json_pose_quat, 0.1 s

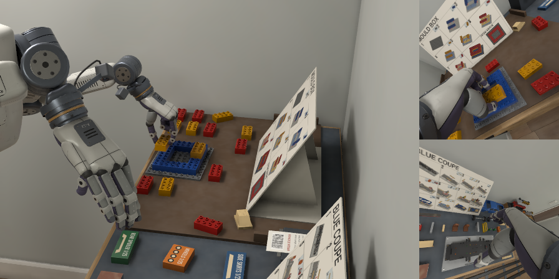R 621 -66 1223, 0 0 -100, 100 0 0, 96, tips 15 -12 123, 21 106 124, 4 106 125, -13 107 122, -28 104 102. L 181 527 955, 0 0 -100, -89 -46 0, 15, tips 16 -27 124, 16 -67 125, 6 -45 62, -10 -43 56, -22 -42 51. Base. Camera 1239 -588 1742, -56 70 -45, 77 63 2
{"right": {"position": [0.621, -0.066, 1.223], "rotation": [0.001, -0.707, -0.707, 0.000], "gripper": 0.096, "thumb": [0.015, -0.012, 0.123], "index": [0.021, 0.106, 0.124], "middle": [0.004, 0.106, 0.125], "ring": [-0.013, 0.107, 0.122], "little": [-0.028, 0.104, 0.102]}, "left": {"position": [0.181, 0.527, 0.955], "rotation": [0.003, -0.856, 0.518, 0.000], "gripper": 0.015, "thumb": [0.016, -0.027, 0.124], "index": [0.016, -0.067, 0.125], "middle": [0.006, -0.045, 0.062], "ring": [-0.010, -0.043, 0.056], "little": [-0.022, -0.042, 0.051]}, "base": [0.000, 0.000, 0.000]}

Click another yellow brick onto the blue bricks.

{"right": {"position": [0.621, -0.065, 1.223]}, "left": {"position": [0.181, 0.516, 0.946], "rotation": [0.000, -0.855, 0.518, -0.001], "gripper": 0.000, "thumb": [0.018, -0.047, 0.117], "index": [0.019, -0.047, 0.119], "middle": [0.006, -0.045, 0.063], "little": [-0.021, -0.042, 0.051]}}
